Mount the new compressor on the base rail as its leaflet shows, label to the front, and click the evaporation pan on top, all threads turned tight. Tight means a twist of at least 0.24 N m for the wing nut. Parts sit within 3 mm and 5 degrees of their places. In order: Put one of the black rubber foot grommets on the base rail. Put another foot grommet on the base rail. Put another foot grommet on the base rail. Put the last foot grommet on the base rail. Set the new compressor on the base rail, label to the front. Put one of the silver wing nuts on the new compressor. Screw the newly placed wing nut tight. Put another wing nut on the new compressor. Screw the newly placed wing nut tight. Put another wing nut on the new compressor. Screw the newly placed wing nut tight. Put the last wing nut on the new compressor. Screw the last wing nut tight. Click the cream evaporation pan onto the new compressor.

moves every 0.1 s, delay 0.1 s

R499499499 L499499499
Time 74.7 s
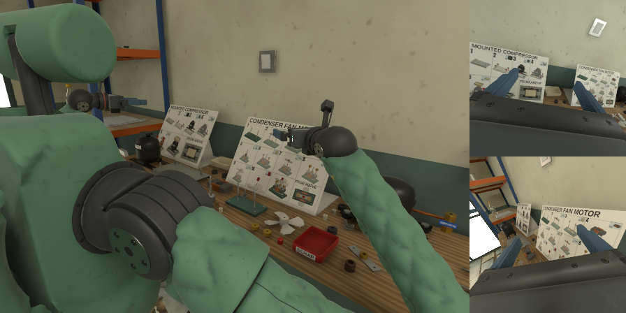C518 R544544442479507598598501521110e585615292 L403531526580507560560498420110e281624476

R499497499 L499497499
R500495499e501495501 L499495499e501496501
R500491499e500492501 L499491499e501493500
R499487498e500488501 L499487499e501489500
R499484498e500485501 L500484499e501485500
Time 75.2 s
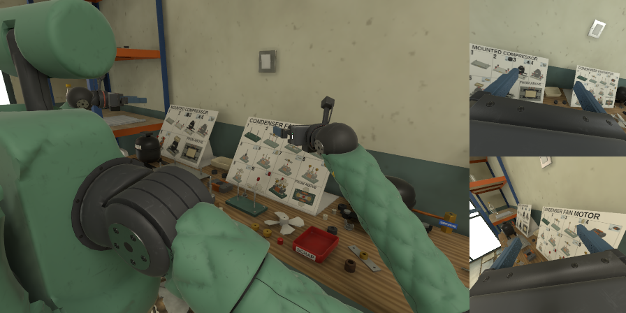C518 R544541442479507598598501521110e585612292 L403528526580507560560498420110e281620476

R500481499e501481501 L500481499e501482500
R500477499e502477502 L499477499e500478501
R499475499e503476503 L499475499e500476503
R499473499e504475503 L499473499e500475505
R500476499e502477502 L499476499e501478503
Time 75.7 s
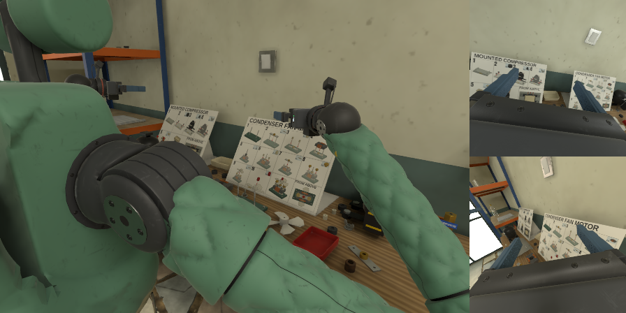C518 R544528442479507598598501521110e586600293 L403515526580507560560498420110e281608477

R500479499e501479501 L499479499e501480500
R499480499e500480501 L499480499e501481500
R499479499e501479501 L499479499e501480501
R500478499e501479501 L500478499e501479501
R500478499e501479501 L500477499e501479501
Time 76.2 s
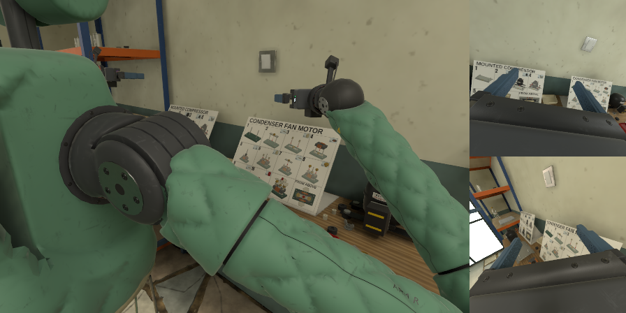C518 R544517442479507598598501521110e586588293 L403504526580507560560498420110e281597477

R499477498e501478501 L499477498e501479501
R499479498e501479501 L499479498e501480500
R499479499e500480501 L499480499e501481500
R500478499e501479502 L499478499e501480501
R500478499e501479501 L499478499e501480501
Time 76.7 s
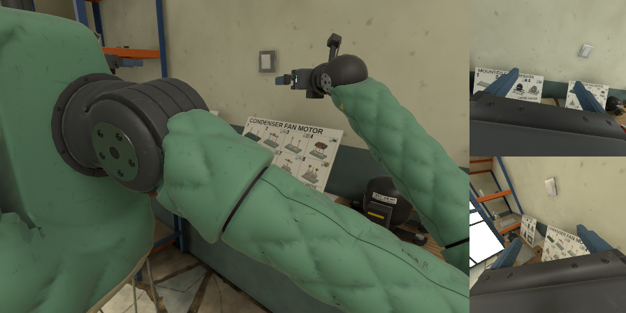C518 R544506442479507598598501521110e586577293 L403493526580507560560498420110e281585477

R499477499e501477501 L499477499e500478501
R499477498e501477502 L499477499e500478501
R499477498e501478501 L499477499e501478501
R499478499e501478501 L499478499e501479501
R500479499e501479501 L499479499e501480501
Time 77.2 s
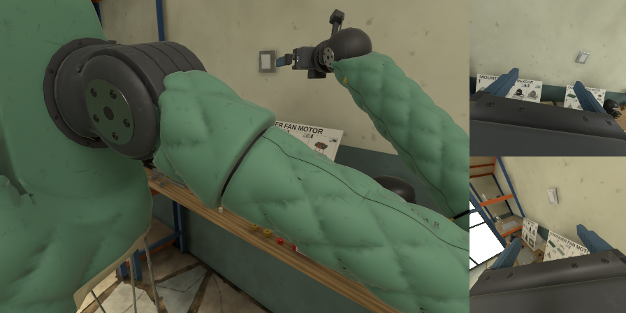C518 R544494442479507598598501521110e586565293 L403481526580507560560498420110e281573477

R500480499e501481501 L499480499e501481501
R499479499e501480502 L500479499e501480501
R499478499e501478502 L500478499e501479501
R499478498e501478501 L499478498e501479501
R499479498e501480501 L499479498e501481501
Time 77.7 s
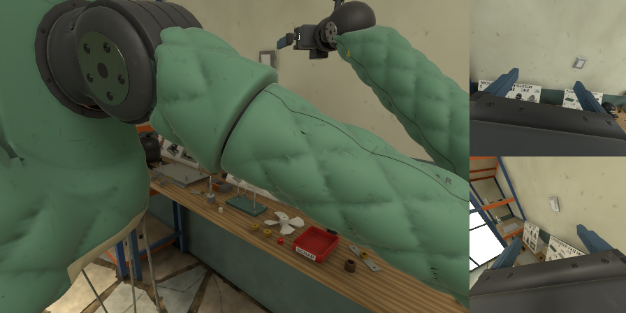C518 R544483442479507598598501521110e586554293 L403470526580507560560498420110e281562477

R500478499e501478502 L499478499e501479501
R500477499e501477502 L499477499e501478501
R499477498e501477501 L499477499e501478501
R499478498e501478501 L499478498e501479501
R499478499e501478502 L499478498e501479501
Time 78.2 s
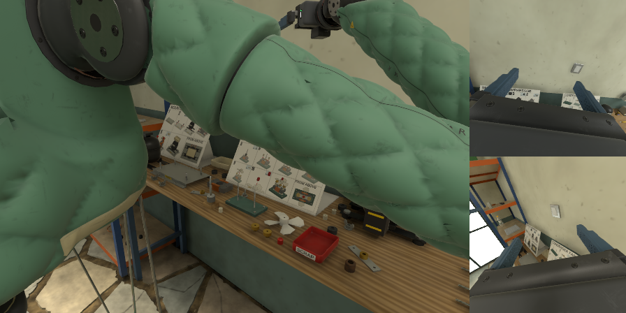C518 R544471442479507598598501521110e586542293 L403458526580507560560498420110e281551477

R499478499e501479502 L499478499e501480501
R500480498e500480501 L499480499e501481499
R500484498e498482499 L499484499e501484497
R499487499e499486500 L499487499e502489498
R499491499e501491502 L499491498e502493501
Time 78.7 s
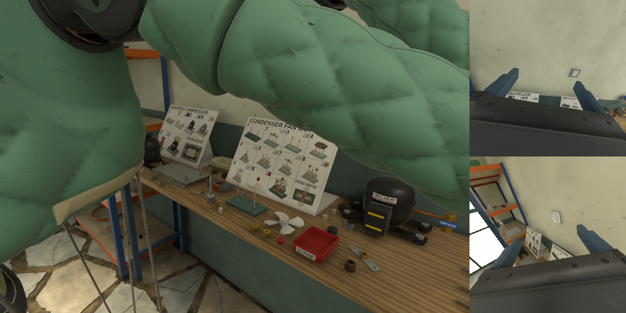C518 R544462442479507598598501521110e585533292 L403449526580507560560498420110e281542475

R499495499 Le500496502
L499497499
hold
R500498498
hold
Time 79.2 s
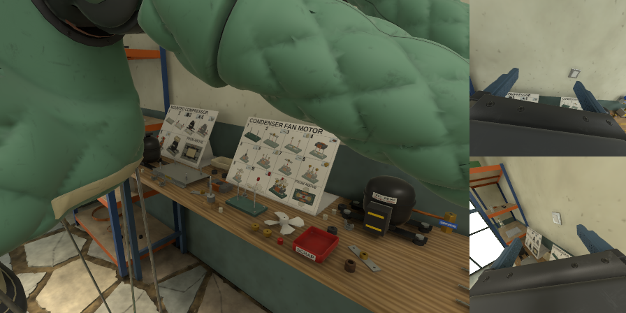C518 R544461442479507598598501521110e585532292 L403448526580507560560498420110e281541476

R499499498500500500496
R501504502497501501500
R503513508493502504487
R506525514489503506500
R508535517485504508491
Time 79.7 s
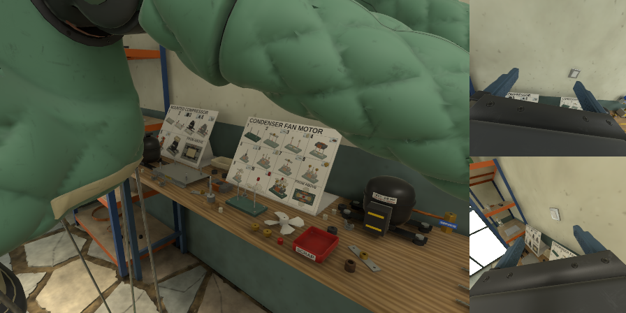C518 R545468446481516597598508518097e587529293 L403448526580507560560498420110e281541476

R509543517482506509500
R510547514480507509492e510487510
R510549509481508509500e507490508
R509551505481509508492e504498509
R509552501482509506500e501505510
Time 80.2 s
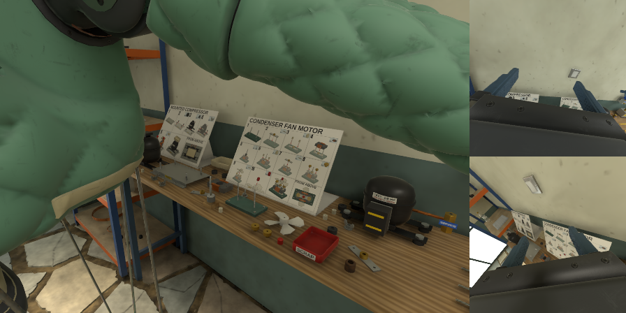C518 R551495454489546588596528498072e591524297 L403448526580507560560498420110e281541475

R509552498483509505493e500505507
R509552494484509505500
R509551492485510504494
R509552489486510503500
R509550487486509503494
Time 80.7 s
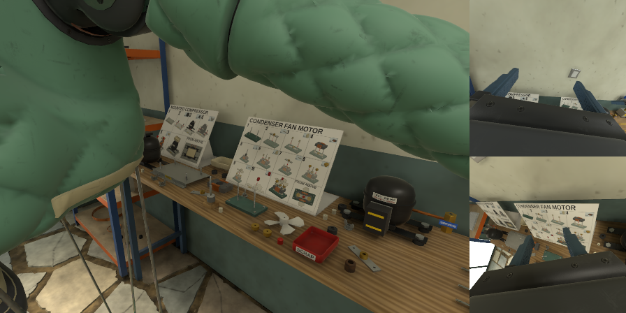C518 R556524451498569572590532472059e589527296 L403448526580507560560498420110e281541475

R509549485487509502500
R508549483488509501494
R508547481489509501500
R509548480488509501497
R509547479488509500500
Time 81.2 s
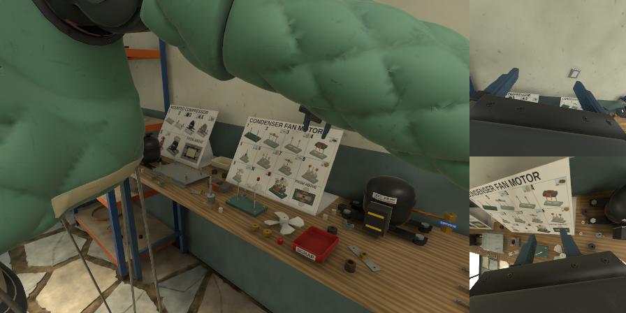C518 R561552442506584554583526450044e586529292 L403448526580507560560498420110e281541475

R509546477489510499500
R508545475490509499500
R508545474490509499500e495505494
R509543474490509498500
R509542473491509497500
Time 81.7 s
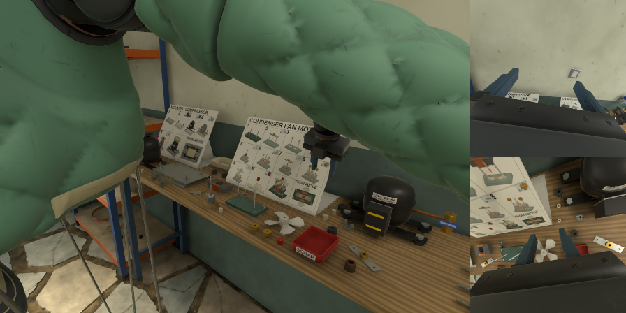C518 R566578429516592535573513433044e583531286 L403448526580507560560498420110e281541475

R509539472492508497500
R508535473492508497500
R506527478493506498500
R505519484495504498500
R503510491497503499500
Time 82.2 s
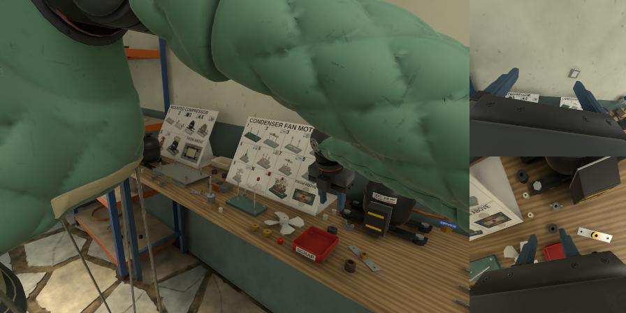C518 R571595417524595520564500423044e581532282 L403448526580507560560498420110e281541475

R500502497
hold
R499498499
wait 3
R499498498
hold
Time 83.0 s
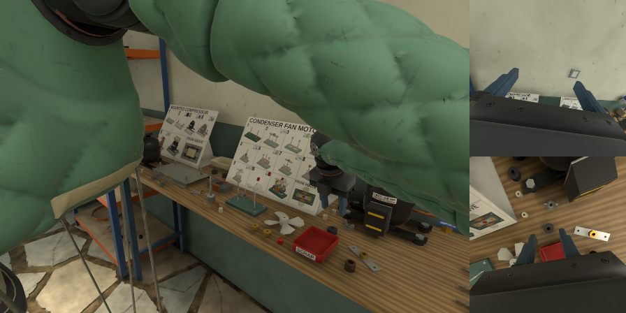C518 R571596416524595519563500422044e580533282 L403448526580507560560498420110e281541475

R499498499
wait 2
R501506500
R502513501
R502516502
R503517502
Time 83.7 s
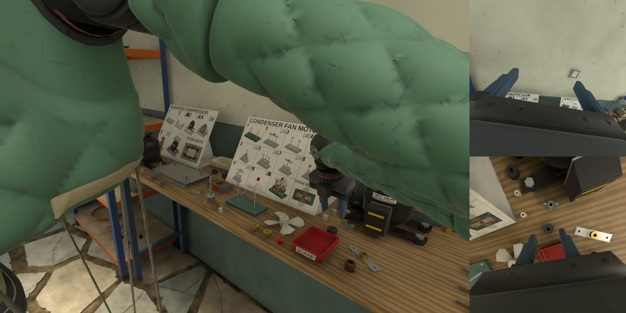C518 R571600416524595519563500422044e579536283 L403448526580507560560498420110e281541476

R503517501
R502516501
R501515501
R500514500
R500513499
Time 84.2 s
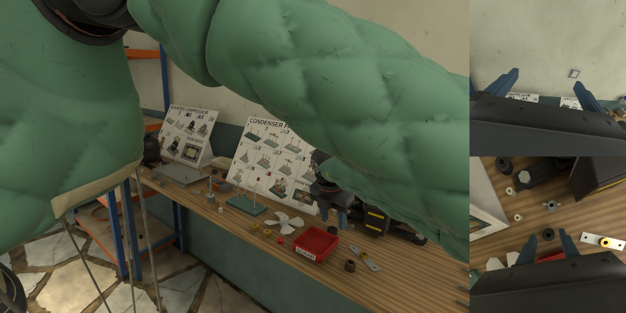C518 R573610418524595519563500422044e576541283 L403448526580507560560498420110e281541476

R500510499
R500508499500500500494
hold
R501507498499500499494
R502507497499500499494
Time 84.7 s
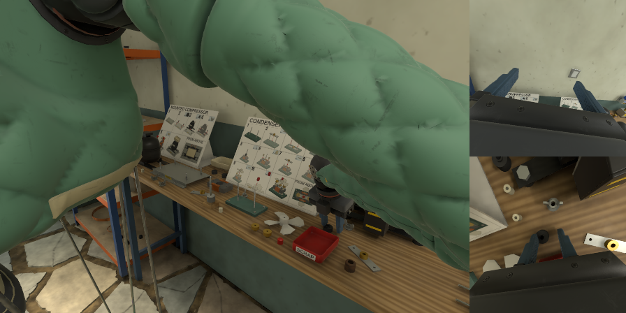C518 R572612418523595521563501422036e576541283 L402448526580507560560497420110e281541475

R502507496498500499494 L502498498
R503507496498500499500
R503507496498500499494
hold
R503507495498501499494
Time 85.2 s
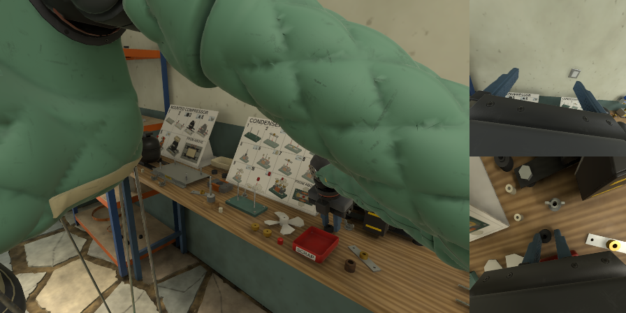C518 R572612419523595521563502423026e576541283 L403448526580507560560497420110e281541476

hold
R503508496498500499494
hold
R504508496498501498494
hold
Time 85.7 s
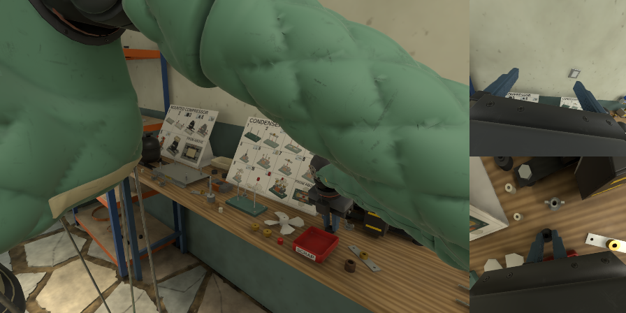C518 R572612419523595521563502423017e576542283 L403448526580507560560497420110e281541476

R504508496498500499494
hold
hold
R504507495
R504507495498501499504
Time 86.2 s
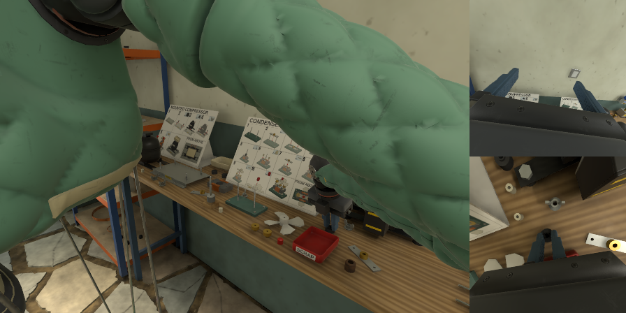C518 R572612419523595521564502423015e576541283 L403448526580507560560497420110e281540476

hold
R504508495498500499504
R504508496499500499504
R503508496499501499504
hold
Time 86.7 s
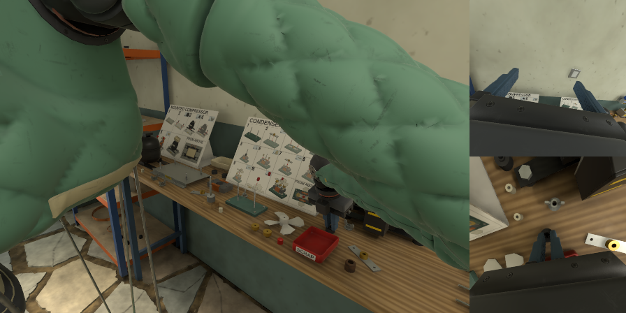C518 R572611418524595521563501423009e576541283 L403448526580507560560497420110e281540476

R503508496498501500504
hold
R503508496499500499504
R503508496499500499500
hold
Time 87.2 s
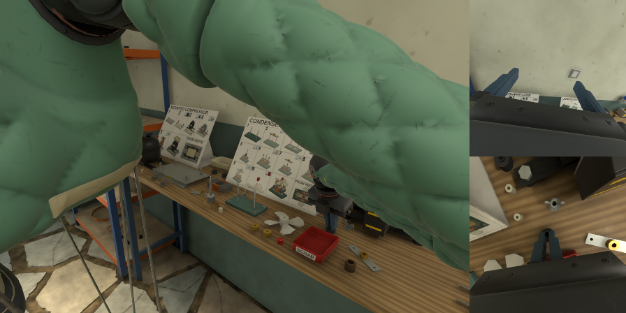C518 R572611419524595521563501423007e576542283 L403448526580507560560497420110e281541476

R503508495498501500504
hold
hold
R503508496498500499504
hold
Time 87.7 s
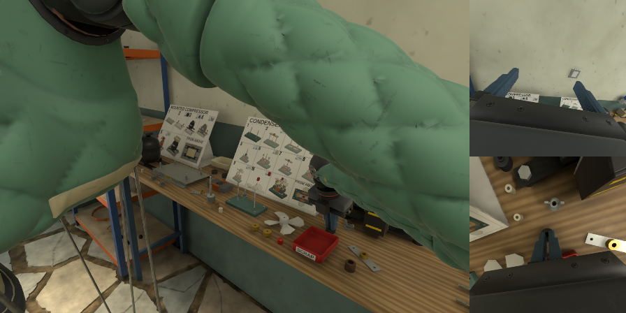C518 R572611419523595520563501422005e576542283 L403448526580507560560497420110e281540476

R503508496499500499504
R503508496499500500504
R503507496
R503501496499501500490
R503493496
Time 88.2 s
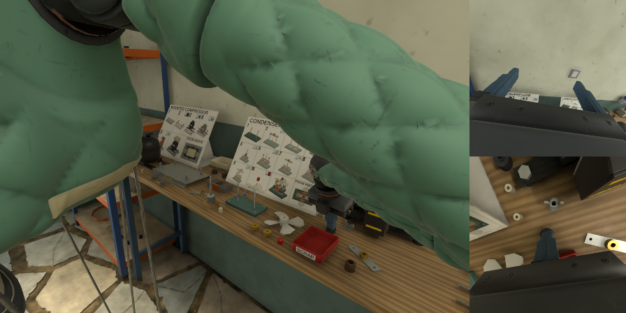C518 R572611418523595520563501422000e576541283 L403448526580507560560497420110e281541476

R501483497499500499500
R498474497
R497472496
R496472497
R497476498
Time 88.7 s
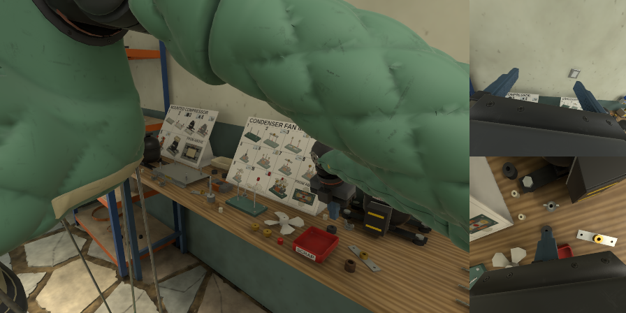C518 R572599417524595519563500422000e579535282 L403448526580507560560498420110e281541476

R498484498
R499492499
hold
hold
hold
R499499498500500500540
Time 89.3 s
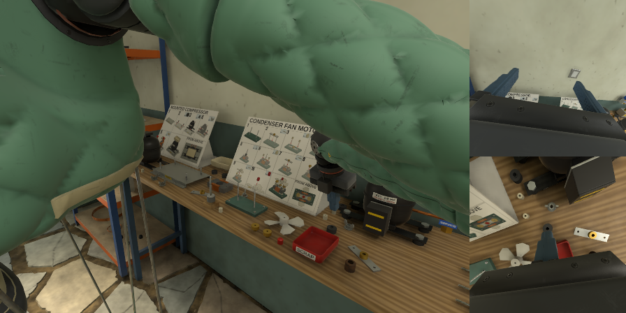C518 R571595417524595519563500422000e580533282 L403448526580507560560498420110e281541476

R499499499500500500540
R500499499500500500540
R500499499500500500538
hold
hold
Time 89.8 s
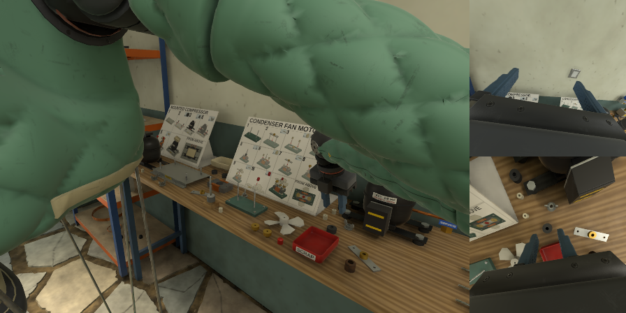C518 R571595416524595519563500422043e580533282 L403448526580507560560498420110e281541476

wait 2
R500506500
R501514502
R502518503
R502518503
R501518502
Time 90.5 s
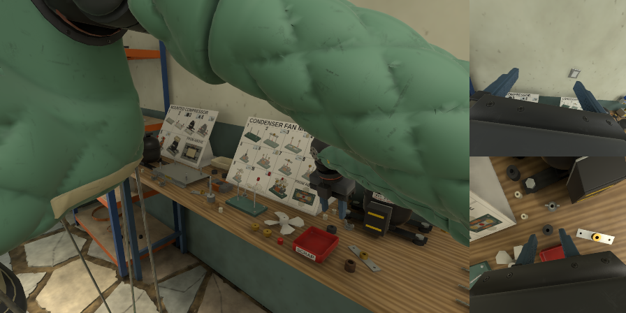C518 R572601418524595519563500422043e578538283 L403448526580507560560498420110e281541476

R501518501
R501517501
R501515501
R500513500
R499511500
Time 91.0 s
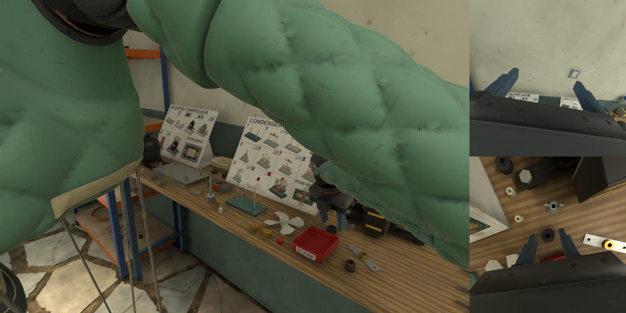C518 R573611419524595519563500422043e575543284 L403448526580507560560498420110e281541476

R500506499
R500501499
hold
R500499499500500500494
hold
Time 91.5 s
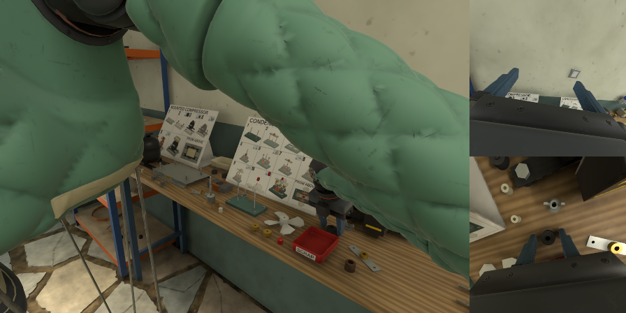C518 R573614419524595519563500422043e575544285 L403448526580507560560498420110e281541476

hold
hold
R499499499501500500494
hold
R500498499500500500494
